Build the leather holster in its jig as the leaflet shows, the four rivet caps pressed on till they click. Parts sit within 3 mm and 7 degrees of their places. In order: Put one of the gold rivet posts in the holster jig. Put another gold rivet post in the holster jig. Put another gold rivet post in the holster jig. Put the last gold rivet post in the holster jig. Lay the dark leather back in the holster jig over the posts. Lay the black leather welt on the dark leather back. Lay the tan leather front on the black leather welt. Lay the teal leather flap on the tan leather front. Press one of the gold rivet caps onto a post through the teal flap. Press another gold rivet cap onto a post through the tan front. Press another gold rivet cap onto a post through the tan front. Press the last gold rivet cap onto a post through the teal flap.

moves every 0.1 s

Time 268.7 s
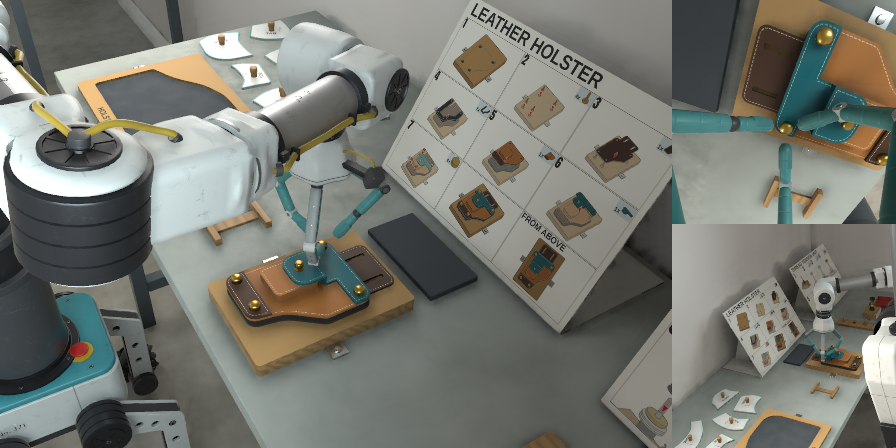C540 R497667434501600503405502468030t500481667i518513669m482512668e453582355

R499491501498514501500t500501500i497497499m503498499
R499490501498517501500t500501500m502498500
R498490501498519501500t500501500i499498499m501498500
R498490501498518501500i499499500
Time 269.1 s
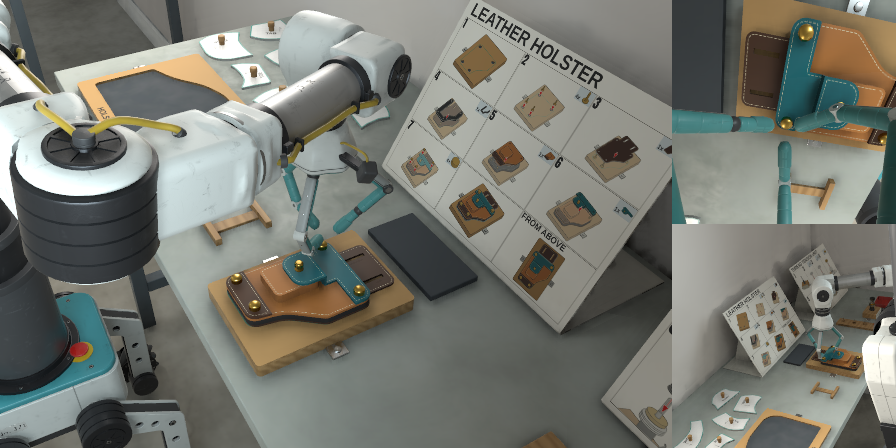C540 R497664434500600501401500485024t500482667i516510668m484510668e454582356

R497491500499516500500t500501500
R497493500499512500500i499499500m501499500
R497496500499509500500
hold
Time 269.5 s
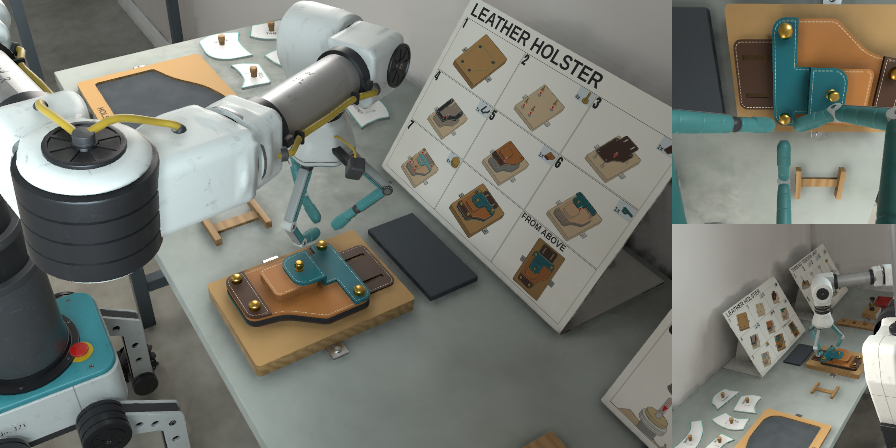C540 R497662434500600500400500501022t500483667i515509668m485508668e455582356

hold
hold
R498498500500501500500i499499500m501499500
R498498500500503500500t500504501i496497500m505498500
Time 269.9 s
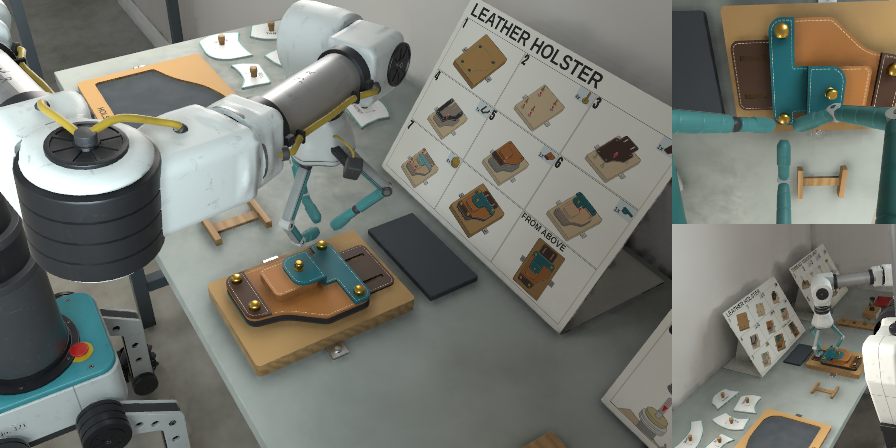C540 R497662434500600500400500504020t500483667i514508668m486508668e455582357

R498499499500507500500i496497500m505498500
R498500499500511500500t500505500i496498500m505498500
R498501499500516500500t500505500i495498500m504497500
R498501500500520500500t500505500i495498500m504497500
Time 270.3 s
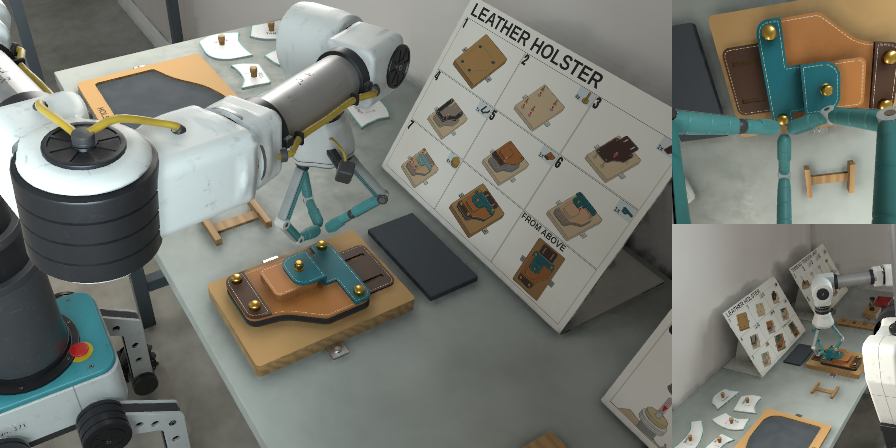C540 R496663434500600500402500518007t500490668i508505668m492505668e454582356

R498502500500522500500t500505500i496497500m504497500
R498503500500523500500t500505500i496497500m505497500
R499503500500523500500t500505500i496497500
R499503500500523500500t500502498i497499498m503499498
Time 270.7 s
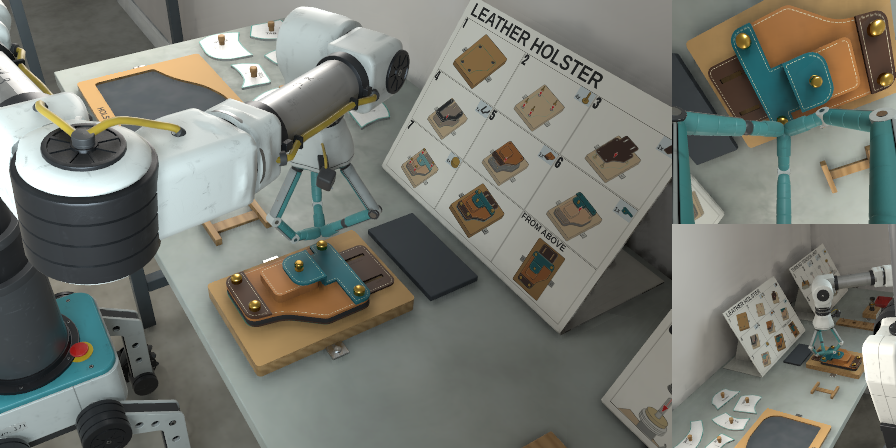C540 R496664434499600500410500544000t500494669i506503669m495503669e454582356

R499502501500523500500t500504498i495498497m505498497
R499502501500522500500m505497497
R499502501500519500500t500504498
R499501500500516500500t500503498
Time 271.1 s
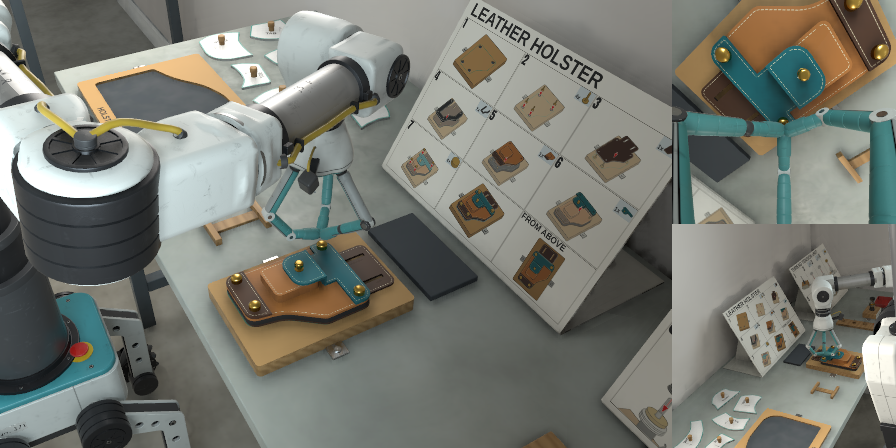C540 R496665434499600500424499564000t500495668i505503668m495503668e454582356

R498501500500514500500
R498500500500512500500i496497498
R498501501500510500500
R499501501500509500500
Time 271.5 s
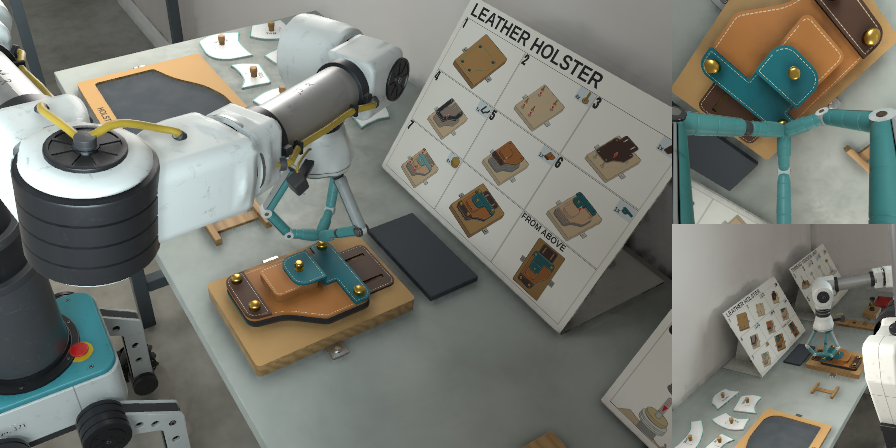C540 R496666434499600500433499575000t500494668i505503668m495503668e454583356

R499502501500507500500
R499503500499506500500
R499504500
R499504501m504498497
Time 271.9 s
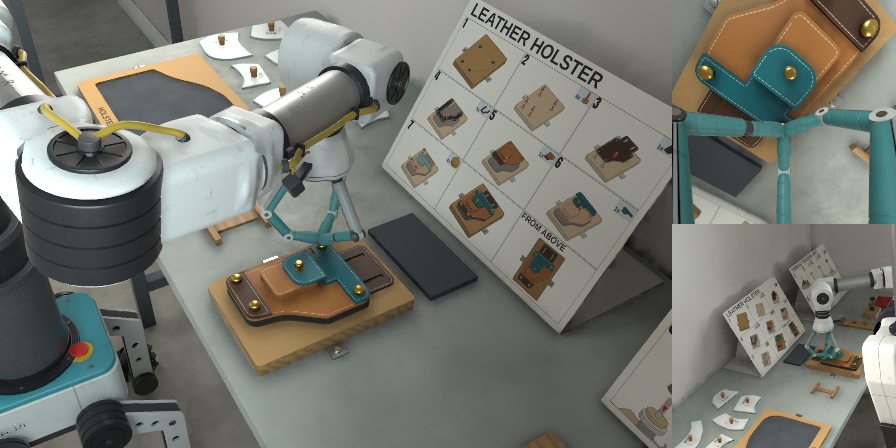C540 R496667434499600500438500579000t500494668i505503668m495503668e455583356

R499504501
R498505501
R498505500t500502498
R499505500m504498498
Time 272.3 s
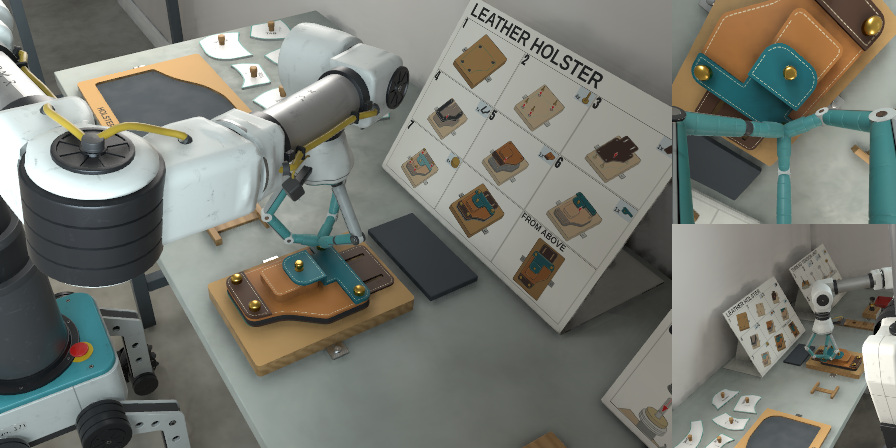C540 R496669434499600500438500579000t500494667i505503667m495503668e455583357

Rt500505497i494496496m507497496
R499504500t500507496i491495495m509495495
R498504500500500500500t500507497
R498503500
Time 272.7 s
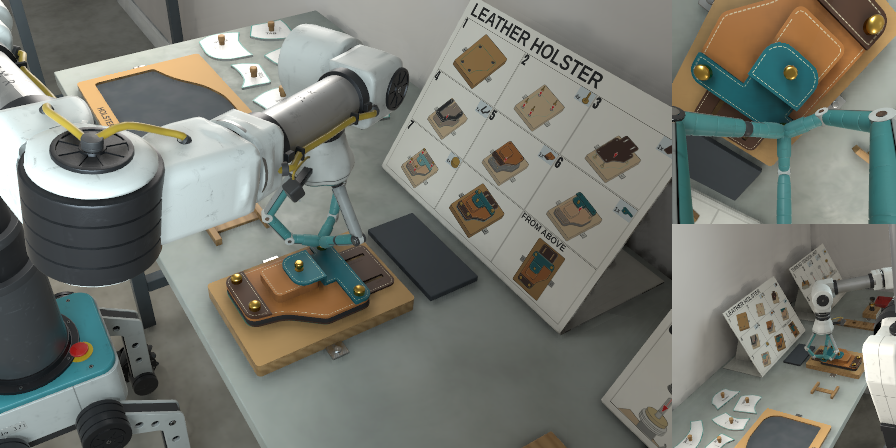C540 R496669434499600500438500579000t500495666i505502666m496503667e455584357

hold
hold
R498506500
R499509501
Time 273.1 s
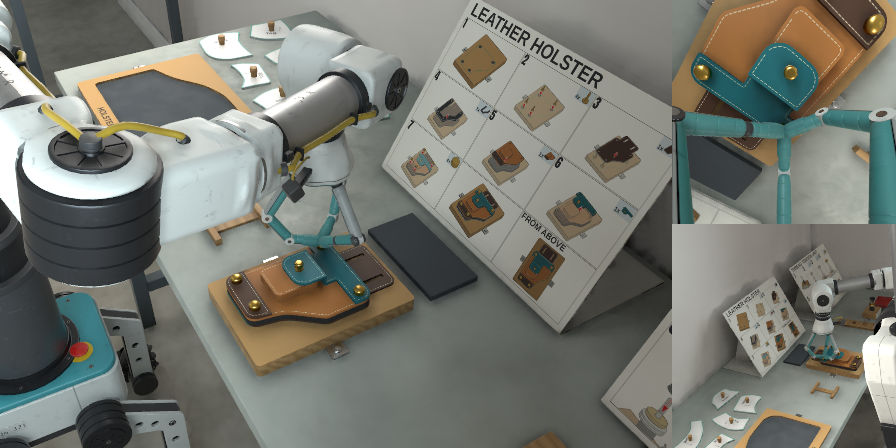C540 R496669434500600500439500579000t500495666i505503666m496503667e455583357

R499512501
R498514500
R498516500
R498517500
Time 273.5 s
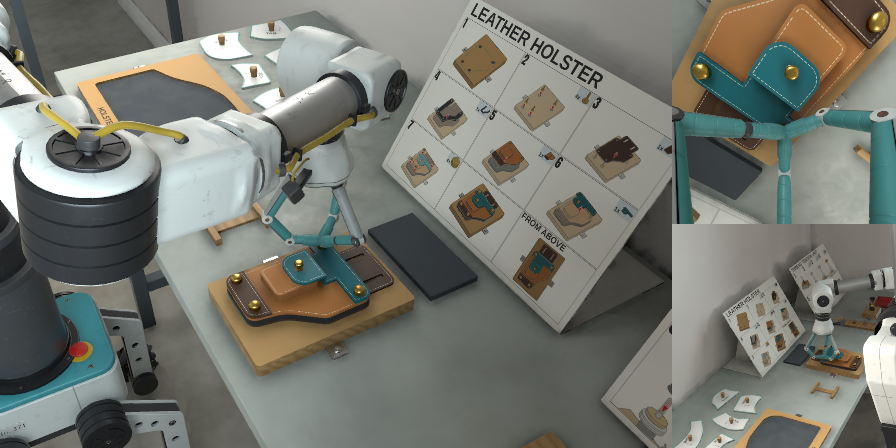C540 R497670434500600500439500579000t500496664i505503665m495503665e455584357

R498518500
hold
R497518499
hold
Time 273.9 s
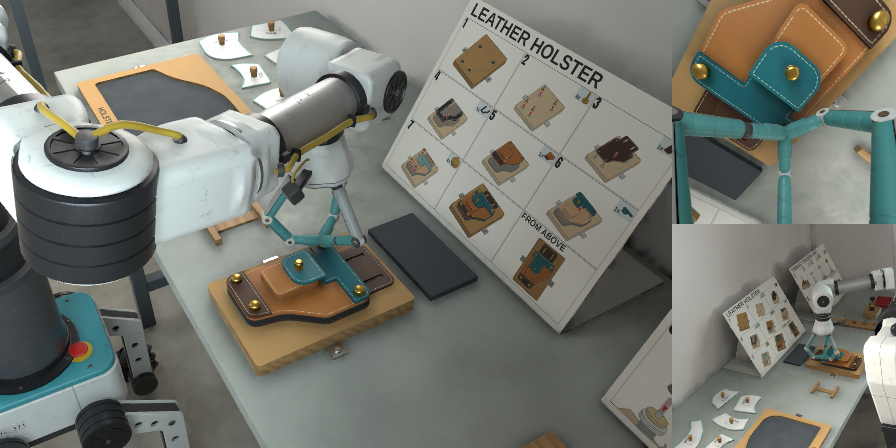C540 R497670434500600501439500579000t500496663i505503664m495504664e455584357

hold
hold
R498519499
R498521499
R497522499
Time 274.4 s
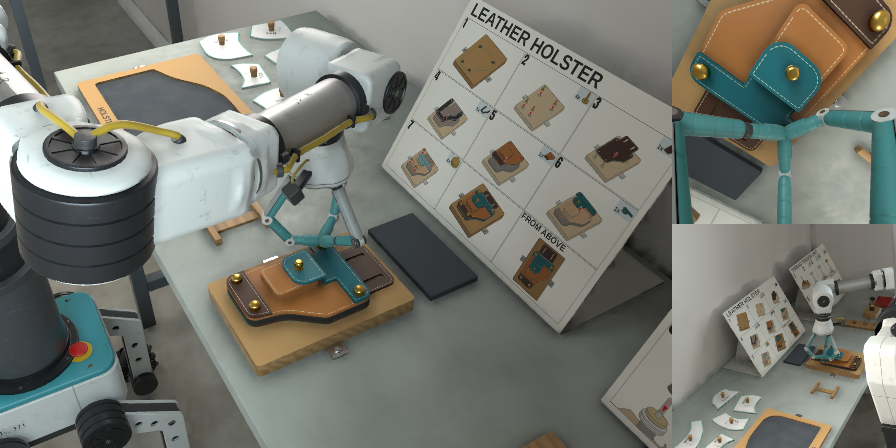C540 R497670434501600501439500579000t500496663i505503664m495504664e455584357

R497523499
R497525499
R497526499
R497527499
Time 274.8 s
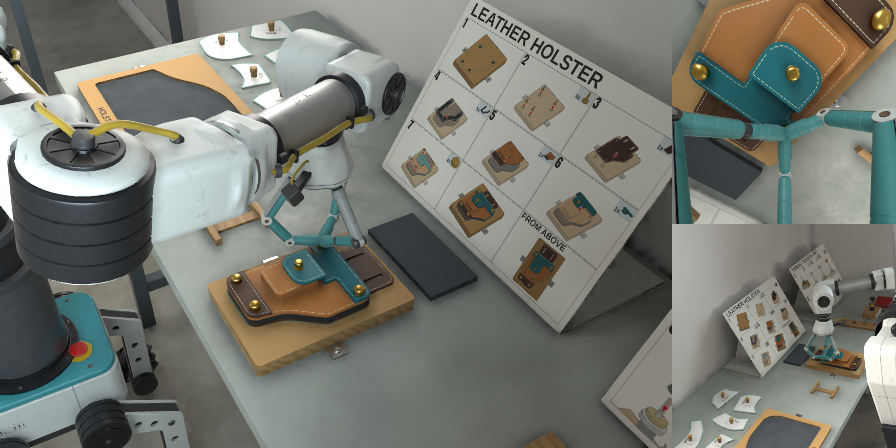C540 R497670434501600501439500579000t500496662i505504663m495504663e455584357

R497528499
R497529499
hold
R497529498
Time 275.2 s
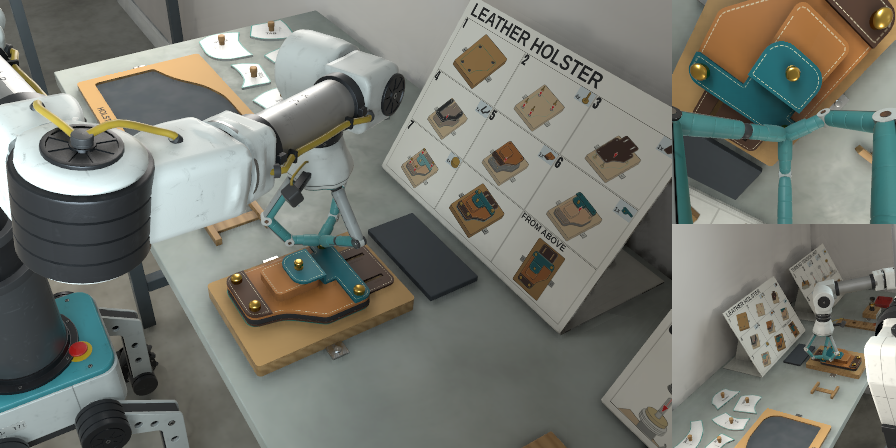C540 R497670434501600501439500579000t500496661i505504662m495504662e455584357

hold
hold
R497523499
R497518499
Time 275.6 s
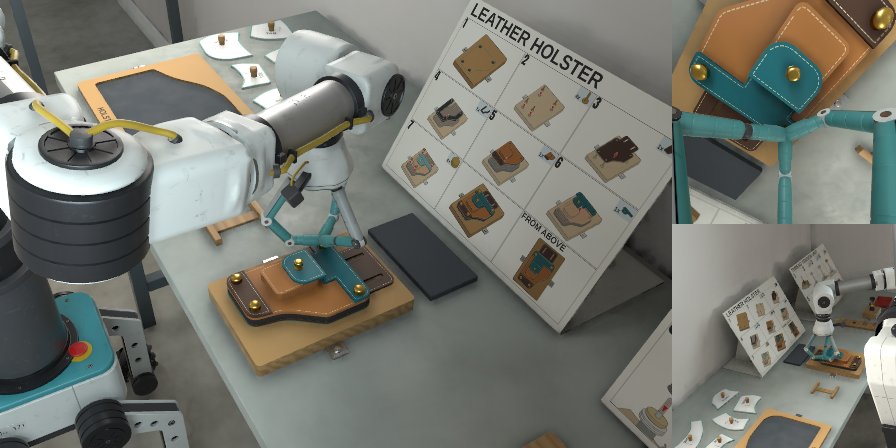C540 R497670434501600501439500579000t500496661i505504662m495504662e455584357

R497512499
R497507499
R497502499
R498499500
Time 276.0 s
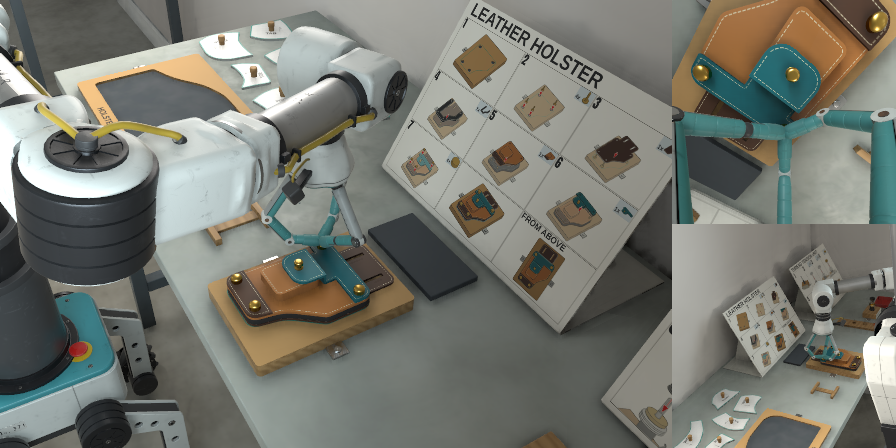C540 R496669434500600501439499579000t500496664i504503665m495503665e455584357

R498497500
R498496500
Ri492495496
R498497501
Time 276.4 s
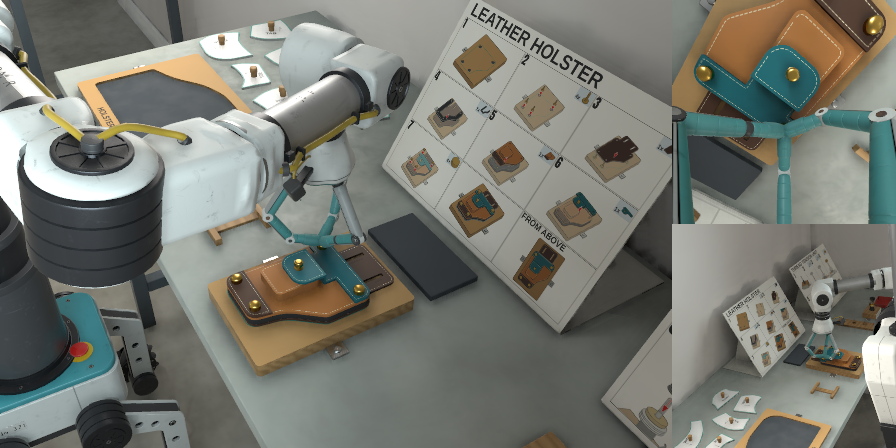C540 R496669434499600500438500579000t500495667i505502667m496503667e455584357

R498498501
hold
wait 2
R499500501
R500502501t500505498i494497497m507496497
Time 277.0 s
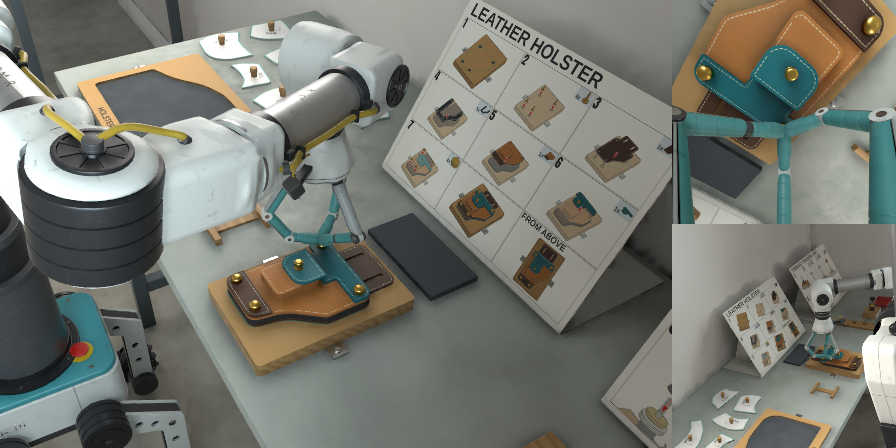C540 R496668434499600500438500579000t500495667i505502667m496503667e455584357

R500504501t500502500i496498499m504497499
R499505501t500502499i497499499m504498498
R499504501t500504498i495497497m505497497
Rt500506497i492496496m508495496
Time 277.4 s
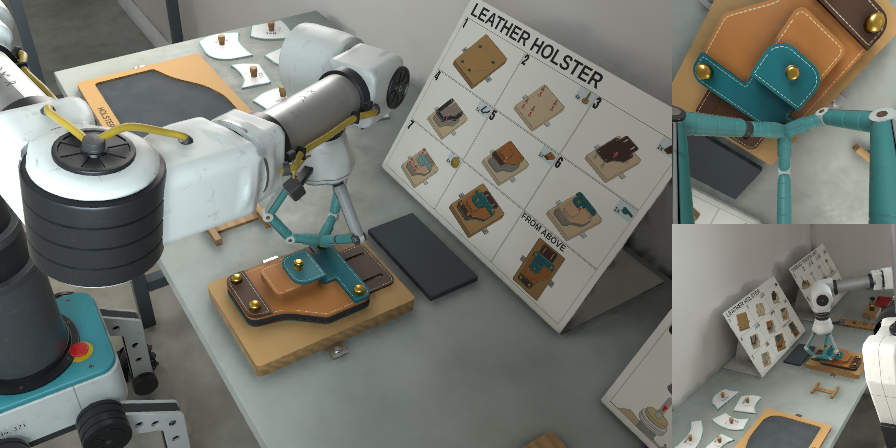C540 R497669434499600500438500579000t500495667i505503667m496503667e455584357

R499503500500500500500t500507496i491495495m509494495
hold
R498503500t500506497
R498503500500500500500
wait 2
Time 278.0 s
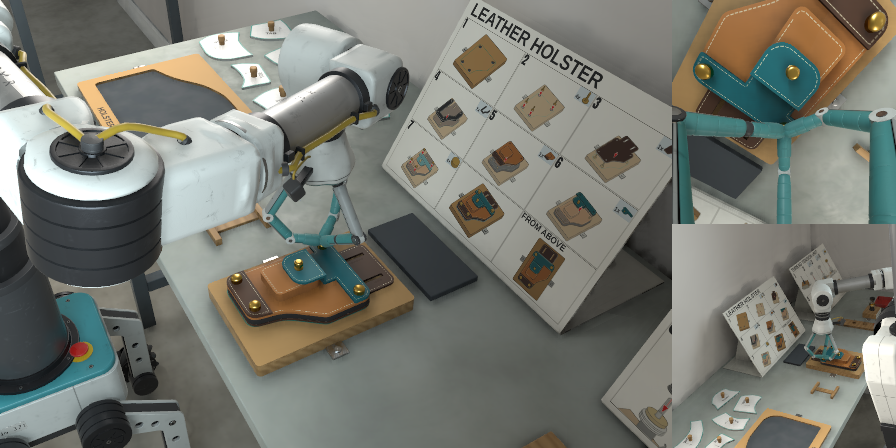C540 R497669434500600500439500579000t500495666i505503667m496503667e455584357

R498500501t500505497i493496496m507495496
R498498501t500498499i500500498m500500498
R499497501t500490501i507504500m492504500
R499498501t500489501i510506501m490506500
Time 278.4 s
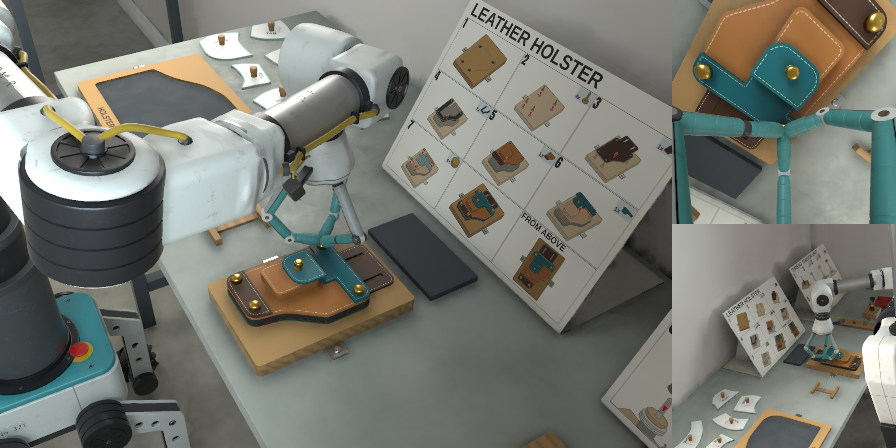C540 R497669434500600500438500579002t500492666i506503666m494504666e455584357

R499501501m491505501
R498505501
R498506500t500499500
R499505500
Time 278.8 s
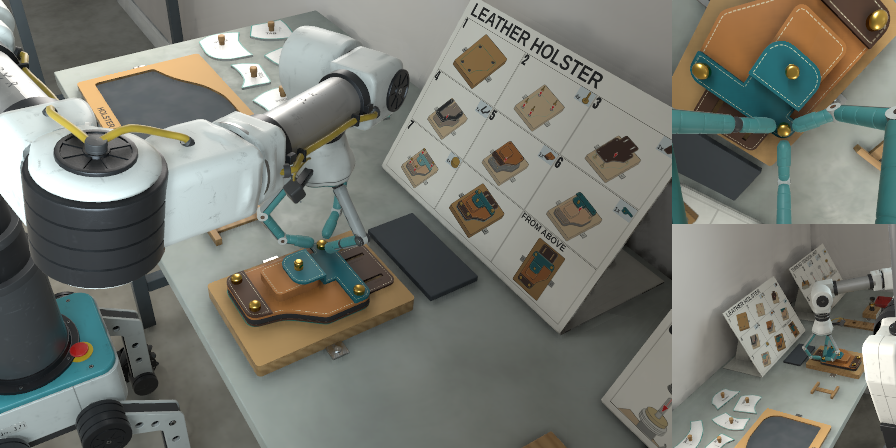C540 R497670434500600500438500579021t500484667i515508667m485508667e455584357

R499503500
R499502501
hold
hold
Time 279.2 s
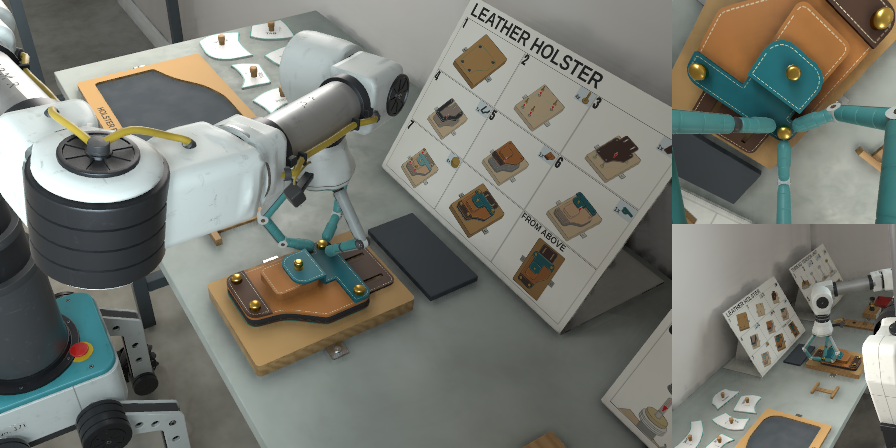C540 R497671434500600500439500579021t500483667i515508667m485509667e455584357

hold
Rt500504500i496498500m504498500
hold
Rt500504501i496498500m504498500
Rt500504501i496497500m504498500
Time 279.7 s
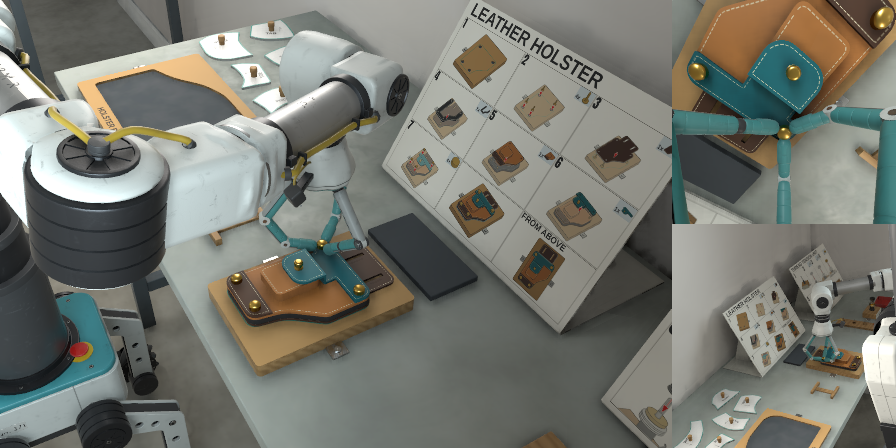C540 R497671434500600500438500579013t500488667i511507668m489507667e455584357

Rt500499501i500499500m500499500
Rt500502498i496497497m504497497
Rt500506495i491495494m508495494
Rt500509494i488494493m511494493
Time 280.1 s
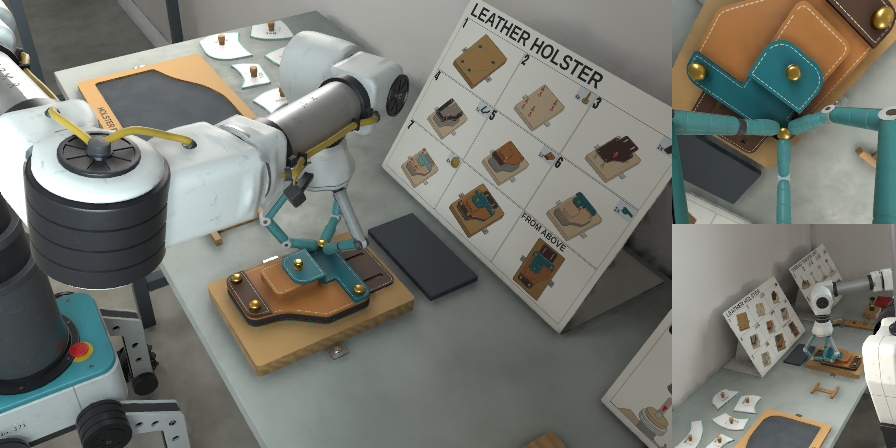C540 R497671434499600500438500579010t500488666i510506667m490506666e455584357

R498499500501500501500i489494494
R499499500503500502500i490494494m510495495
R499499500506500504500
R499499500507500505500t500507496
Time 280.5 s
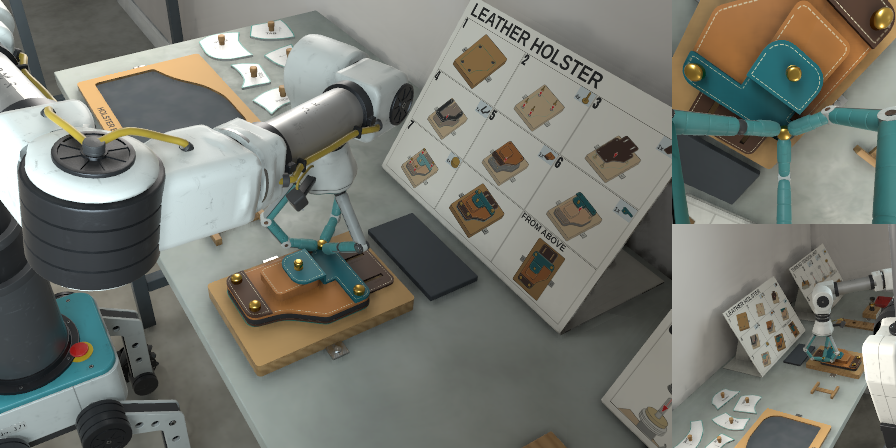C540 R496671435496600504439494579009t500489665i510506667m490506666e454584356

R499499500508500506500
R499499501508500506500
R499499500508500507500
R499499501509500506500
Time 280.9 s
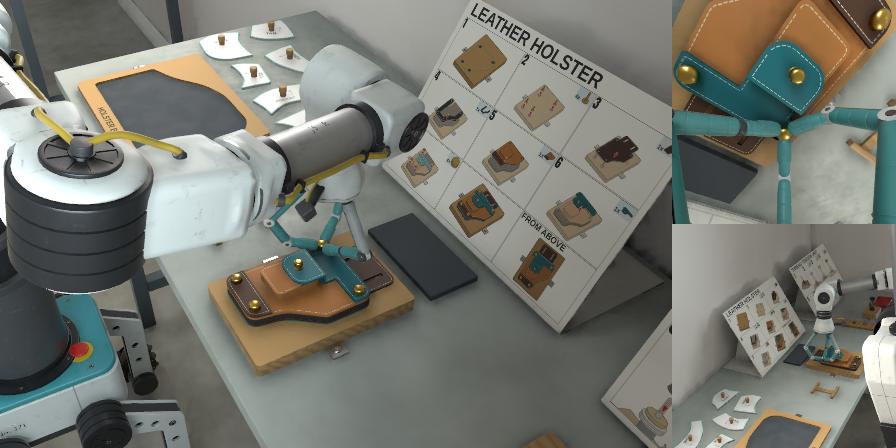C540 R496671435489598513439483578009t500490664i510506667m490506667e452583355

R499499501507500505500
hold
Rt500506498m510493493
hold
hold
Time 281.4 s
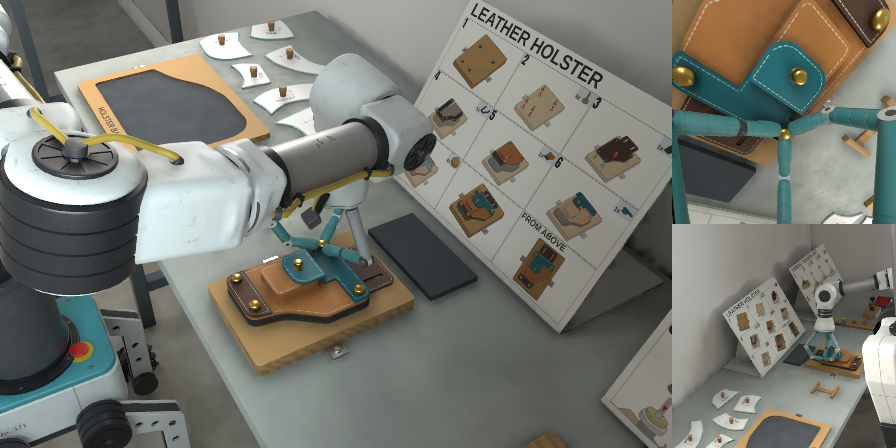C540 R496671436486597518440477577009t500490664i510506667m490506667e451583354

R498500500502500502500t500508497i487492491m513492491
R498500500504500503500i486492491m514491491
R499500500506500505500i486492490
R499500500507500505500m514491490
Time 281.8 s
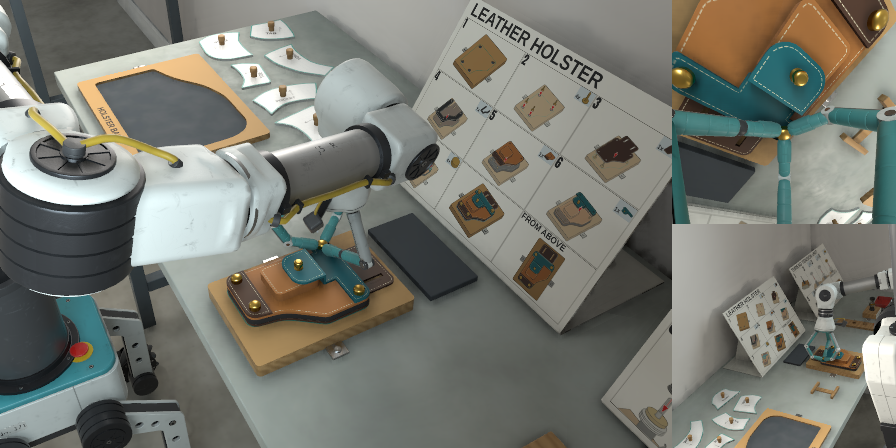C540 R495671436483596522441472576009t500490664i509506667m490506667e451583354

R499500501507500506500
R499500500507500505500
hold
hold
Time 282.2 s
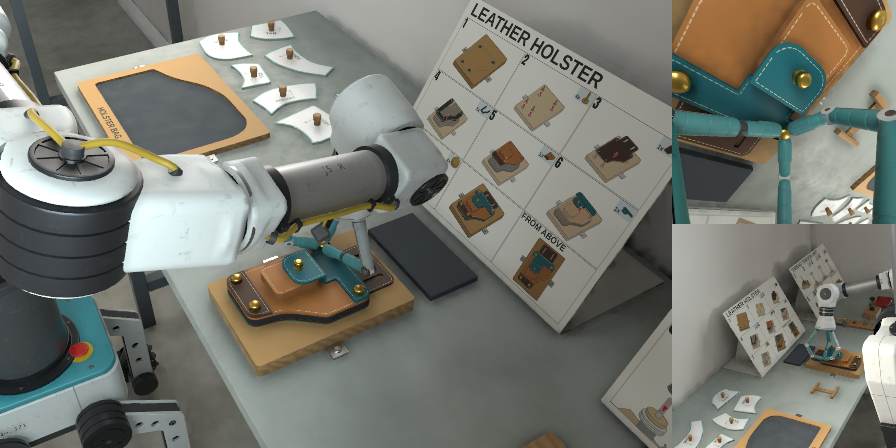C540 R495671436477593529443463573009t500491664i509506667m490507667e450583353

Rt500506499
hold
hold
R498500501498500499500t500503499i493495495m507495495
R498499501495500497500t500500499i499500500m501500500
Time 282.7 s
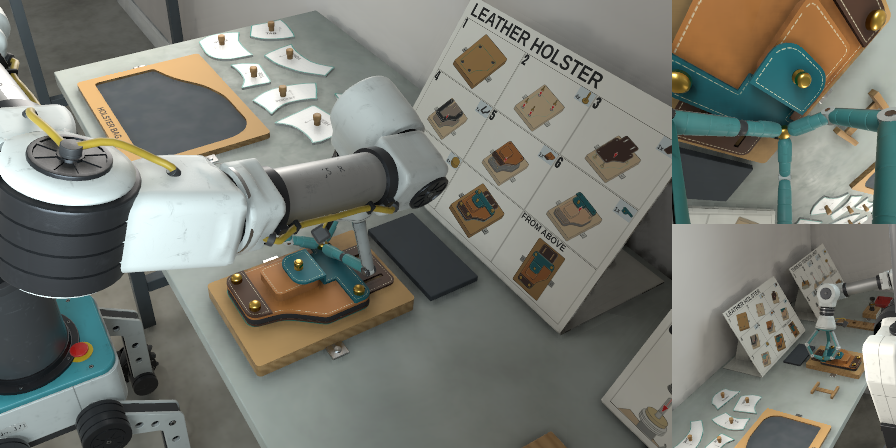C540 R495671436477593529443463573009t500490664i509506666m490507667e450583353

R498499501491500494500t500499500i501500500m499500500
R498499501488500491500t500499500i501501500m499501500
R499499501487500489500t500498500i501500500m499500500
R499499501486500488500
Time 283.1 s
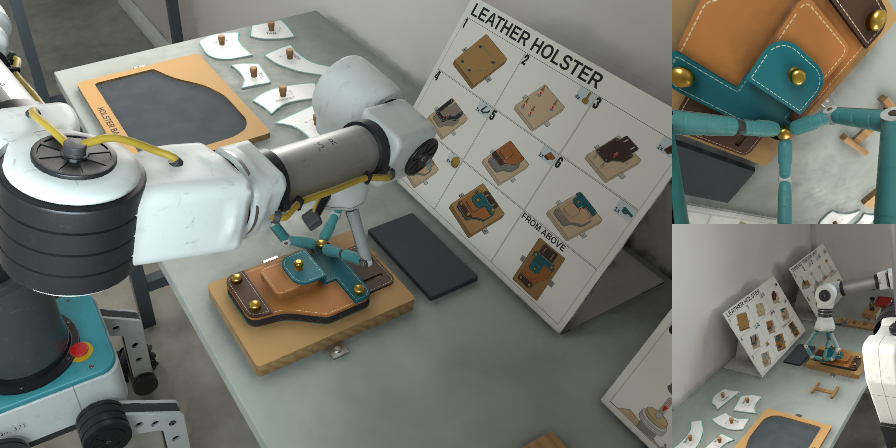C540 R495671436486597518440477577013t500488664i511507667m489508667e451583354

R499499501485500488500
R499500501485500489500
R500501501489500492500
R500502500
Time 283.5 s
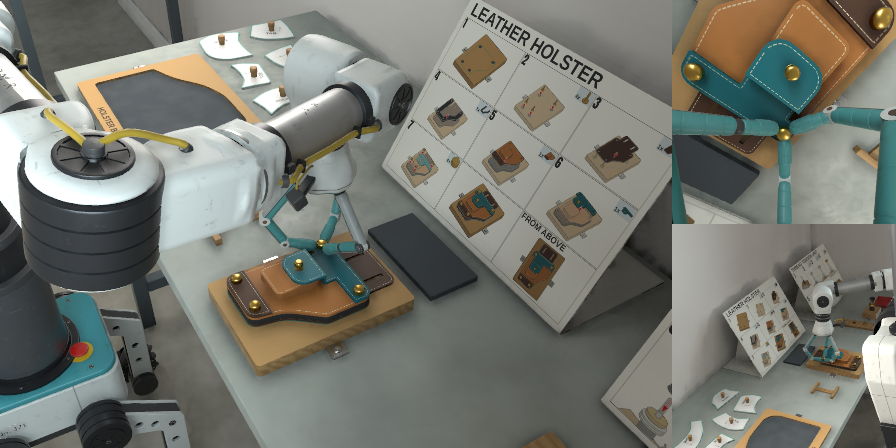C540 R496671435498600502438498579014t500487664i511507667m489508667e455585357

Rt500501500
Ri500501500
hold
hold
Rt500496503i497498502m503497502
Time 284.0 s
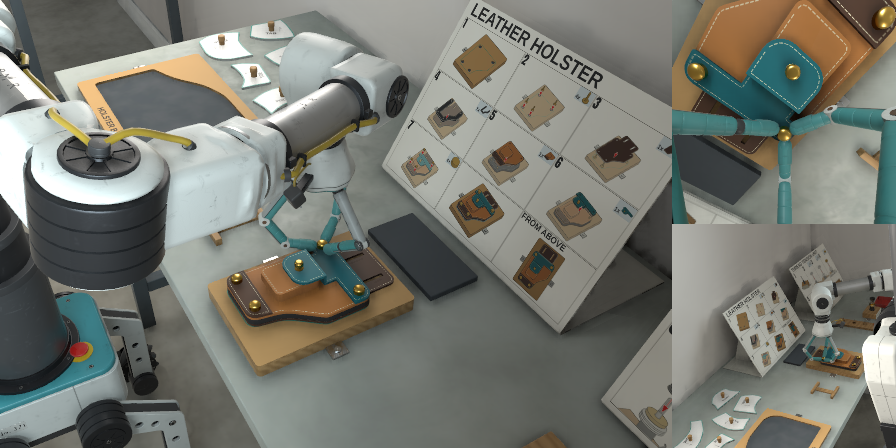C540 R497672434500600500438500579014t500487664i511507666m489508666e455585357

hold
Ri502500502m499500502
R499502500t500507496i492495494m508495494
Rt500517490i481489486m518490486
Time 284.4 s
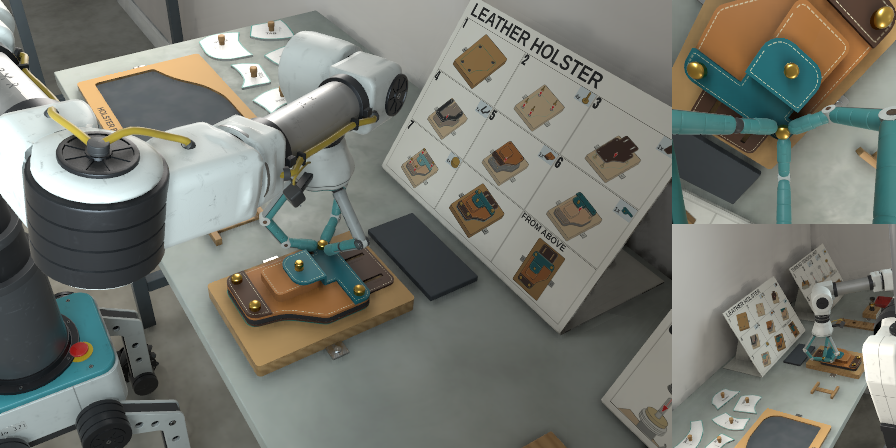C540 R497671434500600500438500579012t500486666i510506666m490506666e455585357

Rt500523484i474485479m526485479
Rt500520487i475486482m524486482
Ri477486483m524485483
R498500500502500501500
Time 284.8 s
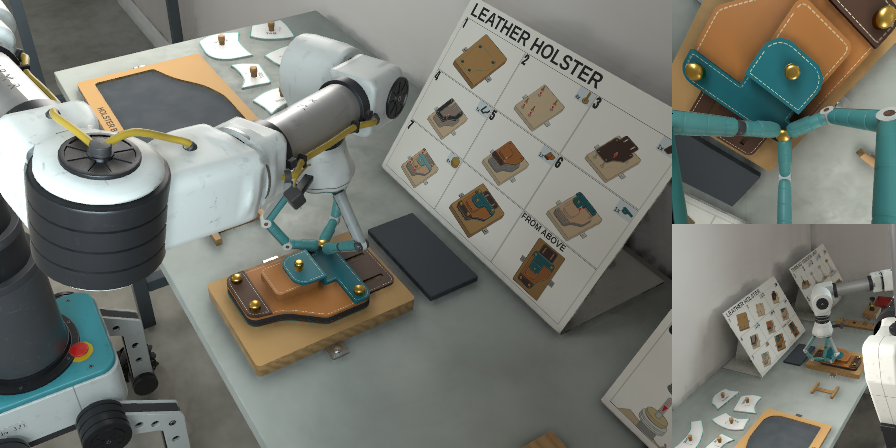C540 R497672434500600500438500579008t500489663i508505664m491506664e455585357

R499500500505500503500
R499500500507500506500
R499500500509500507500
R499500501509500507500
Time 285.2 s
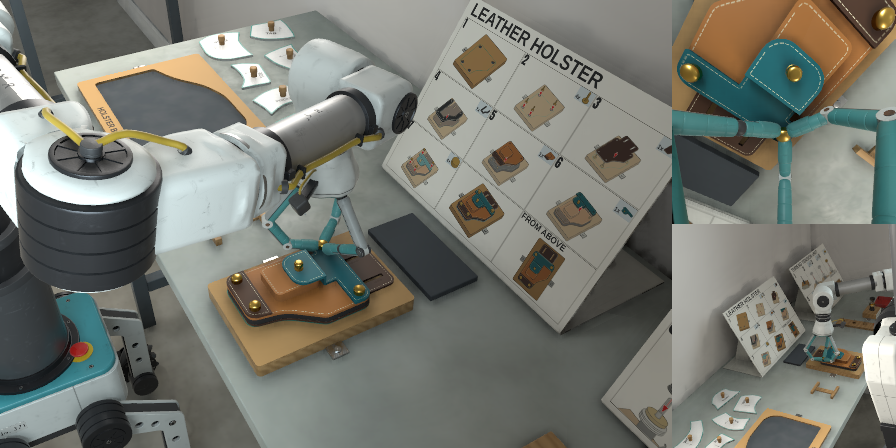C540 R496672435494600506439491579008t500490662i508505664m491506664e454584356

R499500500509500507500t500517490i476486483
R499500501507500505500
R499500501505500503500
hold
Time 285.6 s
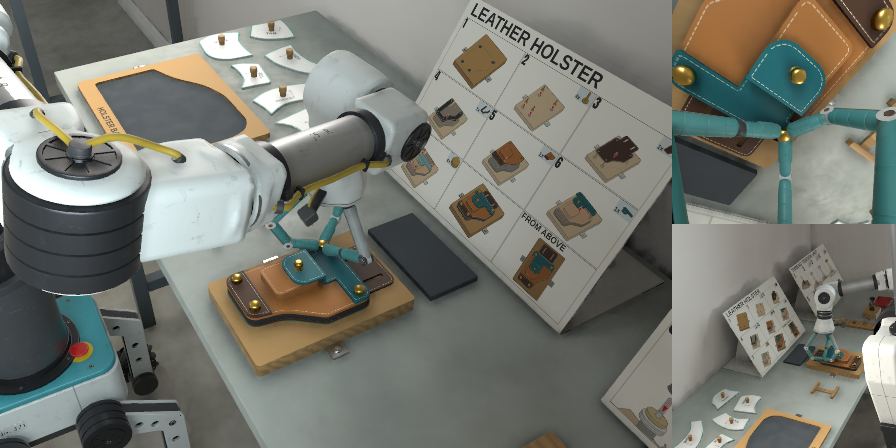C540 R496672435488598515440481577008t500490662i508505665m491507665e452583354

Rt500516491m524484481
hold
hold
R499500500502500502500
R499500500504500504500
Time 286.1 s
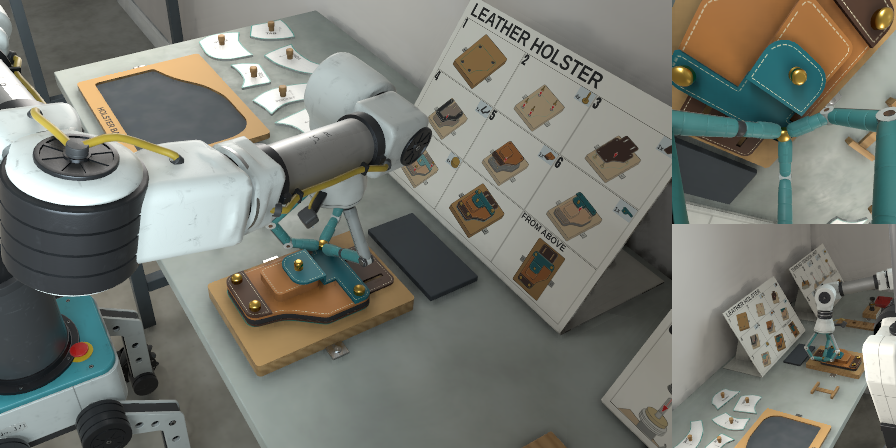C540 R496672435488598516440480577008t500490662i508505665m491507665e452583354

R499500500506500506500
R499500500507500506500t500515493i476487482
R499500500508500506500
R499500500507500505500
